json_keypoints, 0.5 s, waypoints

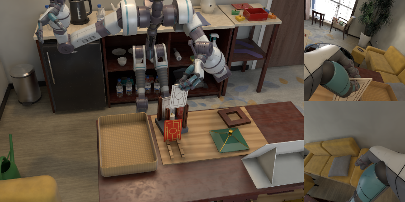R 394 -653 1257, 75 33 -58, 18 -94 -29, 119, tips 21 -14 152, 30 130 154, 6 130 155. L 822 8 1123, 20 -76 -61, -97 -25 0, 0, tips 21 -48 153, 33 -65 154, 10 -66 153. Base. Camera 2075 -375 2015, -78 14 -61, 17 99 1
{"right": {"points": [303.9, -691.8, 1326.4, 381.1, -587.5, 1277.5, 406.7, -718.0, 1237.0], "thumb": [21.3, -13.6, 151.9], "index": [29.9, 129.6, 153.6], "middle": [5.7, 130.3, 154.5]}, "left": {"points": [798.2, 99.8, 1197.0, 812.0, 5.6, 1123.2, 831.4, 10.6, 1123.2], "thumb": [21.3, -48.2, 152.5], "index": [33.3, -65.4, 154.4], "middle": [9.5, -66.3, 153.5]}, "base": [0.0, 0.0, 0.000]}

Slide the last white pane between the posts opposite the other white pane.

{"right": {"points": [304.0, -692.2, 1326.0, 381.2, -587.9, 1277.1, 406.7, -718.5, 1236.6], "thumb": [21.2, -13.5, 151.9]}, "left": {"points": [799.6, 90.6, 1195.1, 813.3, -1.1, 1118.1, 832.7, 3.9, 1118.3], "thumb": [24.4, -71.5, 143.2], "index": [30.8, -53.8, 149.8], "middle": [8.1, -56.3, 148.7]}}
